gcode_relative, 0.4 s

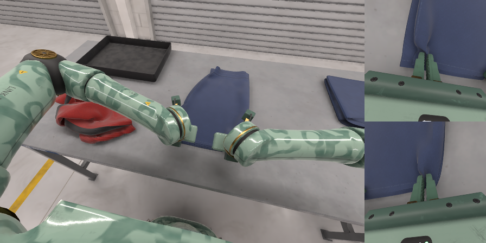R 423 -91 820, 43 -1 -90, -3 -100 -1, 7. L 434 71 819, 42 -2 -91, -4 -100 0, 6. Base. Head 12 54. Camera 176 15 1270, 57 12 -81, 20 -98 0

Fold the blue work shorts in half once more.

T1 G91 G1 X0.0 Y0.0 Z0.0 A0.0 B0.0 C0.0 S4.3
T2 G91 G1 X-0.8 Y3.0 Z9.3 A-0.3 B1.7 C1.3 S30.4
